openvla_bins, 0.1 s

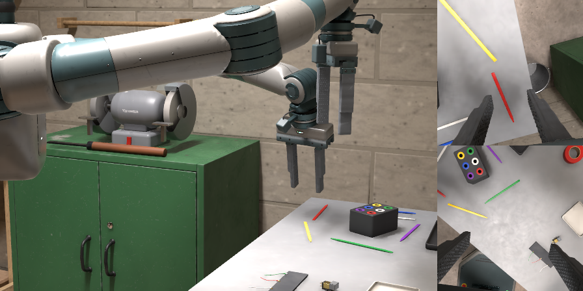R 232 -46 1463, -1 98 19, 17 19 -97, 128. L 216 95 1765, 9 89 44, -86 -16 49, 56. Camera 510, 0 -98 -19

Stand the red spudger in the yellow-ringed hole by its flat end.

128 128 128 128 128 128 255 131 133 127 130 122 123 111
